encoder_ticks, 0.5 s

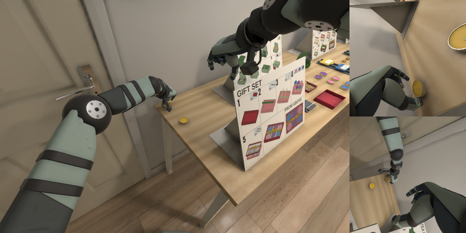R joints 164 25 44 97 41 -30 -62, 519 -135 311, 28 -22 -94, 70 72 4, 37, tips 13 5 105, 13 73 106, 5 37 62, -8 34 56. L joints 109 -1 42 51 27 -12 -66, 714 35 31, 26 23 -94, -74 67 -4, 34, tips 13 -8 104, 13 -71 105, 5 -37 62, -8 -34 56. Torso joints 591. Base. Head 0 46. Camera 135 -1 526, 69 0 -72, 0 -100 0
3911,2335,2553,3153,2510,1709,1342,37,13,5,105,13,73,106,5,37,62,-8,34,56,3284,2032,2527,2623,2352,1909,1301,34,13,-8,104,13,-71,105,5,-37,62,-8,-34,56,591,0,0,2048,2048,2570

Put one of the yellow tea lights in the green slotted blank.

3911,2336,2553,3153,2510,1709,1342,37,13,5,105,13,74,106,5,36,63,-8,34,55,3261,2029,2519,2611,2338,1919,1299,31,13,-9,104,13,-69,105,5,-37,63,-8,-34,56,591,0,0,2048,2048,2571
